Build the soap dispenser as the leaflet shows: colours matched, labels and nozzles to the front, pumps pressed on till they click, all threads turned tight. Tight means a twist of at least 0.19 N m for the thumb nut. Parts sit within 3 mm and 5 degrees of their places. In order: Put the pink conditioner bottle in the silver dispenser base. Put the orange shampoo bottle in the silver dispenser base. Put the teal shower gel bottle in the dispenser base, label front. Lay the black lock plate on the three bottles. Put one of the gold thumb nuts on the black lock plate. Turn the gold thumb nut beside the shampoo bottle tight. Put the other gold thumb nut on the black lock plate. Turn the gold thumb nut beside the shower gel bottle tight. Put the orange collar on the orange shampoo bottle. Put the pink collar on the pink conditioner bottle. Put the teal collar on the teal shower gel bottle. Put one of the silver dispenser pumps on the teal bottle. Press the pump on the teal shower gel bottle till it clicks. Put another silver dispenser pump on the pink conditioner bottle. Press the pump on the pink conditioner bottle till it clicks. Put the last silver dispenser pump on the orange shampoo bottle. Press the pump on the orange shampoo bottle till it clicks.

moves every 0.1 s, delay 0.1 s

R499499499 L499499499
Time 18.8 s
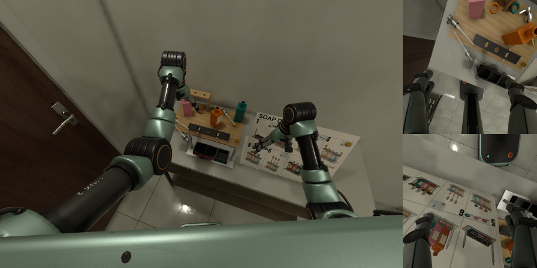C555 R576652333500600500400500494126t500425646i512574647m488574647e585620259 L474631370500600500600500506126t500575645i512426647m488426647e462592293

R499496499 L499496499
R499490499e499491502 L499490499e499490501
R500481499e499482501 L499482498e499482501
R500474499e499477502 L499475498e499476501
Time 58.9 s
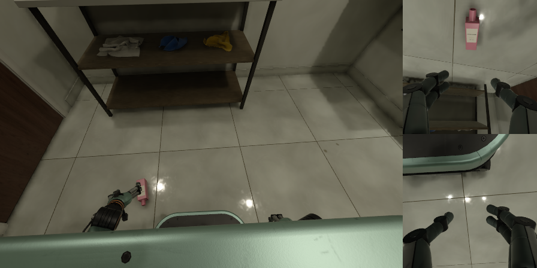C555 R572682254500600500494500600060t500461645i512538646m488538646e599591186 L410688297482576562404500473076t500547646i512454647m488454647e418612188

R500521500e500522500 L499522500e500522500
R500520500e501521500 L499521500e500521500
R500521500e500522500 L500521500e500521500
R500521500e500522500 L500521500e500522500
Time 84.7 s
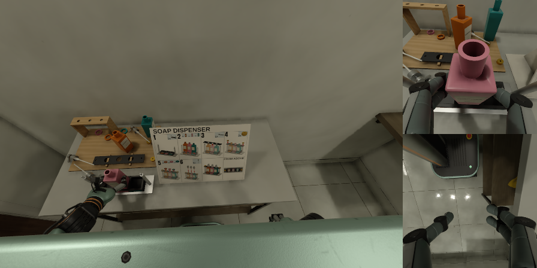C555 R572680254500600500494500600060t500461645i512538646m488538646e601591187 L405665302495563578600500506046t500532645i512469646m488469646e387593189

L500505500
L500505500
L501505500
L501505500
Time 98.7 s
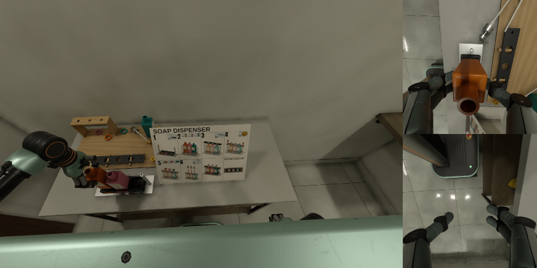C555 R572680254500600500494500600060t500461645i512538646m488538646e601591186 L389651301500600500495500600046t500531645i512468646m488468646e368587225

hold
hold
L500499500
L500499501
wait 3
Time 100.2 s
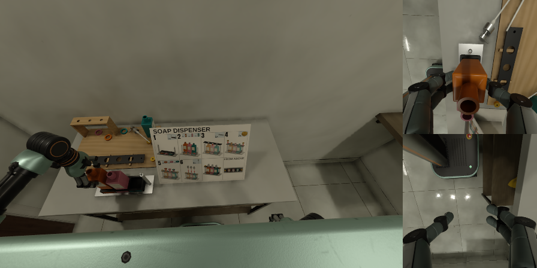C555 R572680254500600500494500600060t500461645i512538646m488538646e601591186 L389654302500600498494502600046t500531645i512468646m488468646e371592226

L500505500
L501505499
L500505499
L501505499
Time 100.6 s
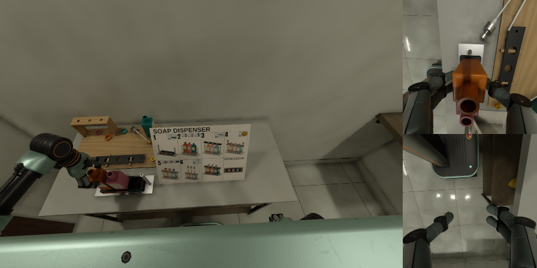C555 R572680254500600500494500600060t500461645i512538646m488538646e601591186 L389656302500600497495503600046t500531645i512468646m488468646e373595226

L501505500
L500504500
L500504500
L501505500
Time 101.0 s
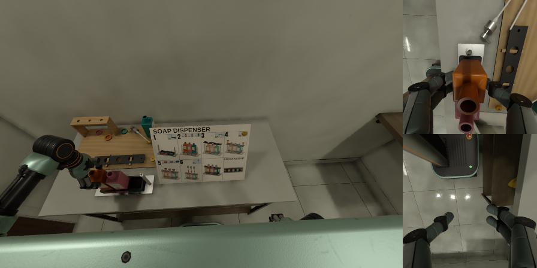C555 R572680254500600500494500600060t500461645i512538646m488538646e601591186 L389658302500600497495503600046t500531645i512468646m488468646e375598225

L501505499
L500504499
L500504500
L500505500
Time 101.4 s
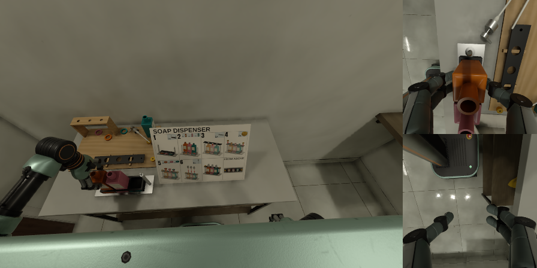C555 R572680254500600500494500600060t500461645i512538646m488538646e601591186 L389661302500600497495503600046t500531645i512468646m488468646e376599225

L501505500
L501505499
hold
L500499500
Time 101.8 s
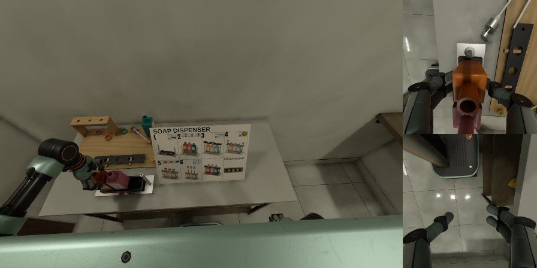C555 R572680254500600500494500600060t500461645i512538646m488538646e601591187 L389662302500600497495503600046t500531645i512468646m488468646e378601225

hold
hold
hold
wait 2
Lt500486496i500513497m500513497
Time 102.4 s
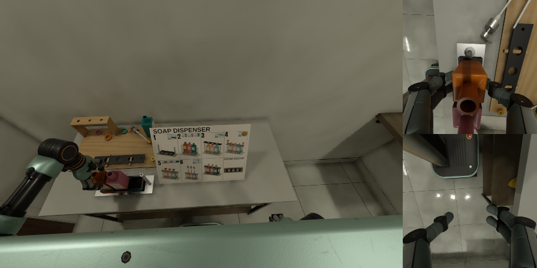C555 R572680254500600500494500600060t500461645i512538646m488538646e601591186 L389662302500600497495503600046t500532645i512468646m488468646e378601225

Lt500498500i500502500m500502500
Lt500501500i500499500m500499500
Lt500502500i500497500m500497500
Lt500503500i500497500m500497500
Lt500506500i500494500m500494500
Lt500506500
Li500497500m500497500
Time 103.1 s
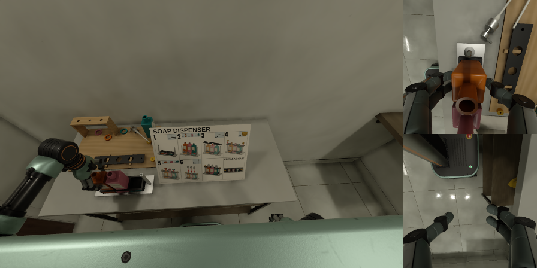C555 R572680254500600500494500600060t500461645i512538646m488538646e601591186 L389662302500600497495503600057t500537645i512463647m488463647e378601225

hold
hold
L500498499t500505500i500496500m500496500
L500493499
L501486499
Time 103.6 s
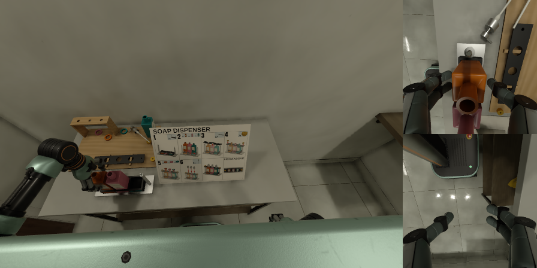C555 R572680254500600500494500600060t500461645i512538646m488538646e601591186 L389662302500600497495503600065t500542645i512460647m488460647e378601225

L501476499
L500468500
L500465500
L500468500
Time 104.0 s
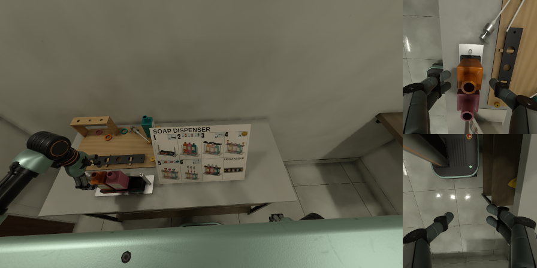C555 R572680254500600500494500600060t500461645i512538646m488538646e601591186 L389652302500600498495502600070t500544645i512457647m488458647e371593226

L500476499
L501486499
hold
hold
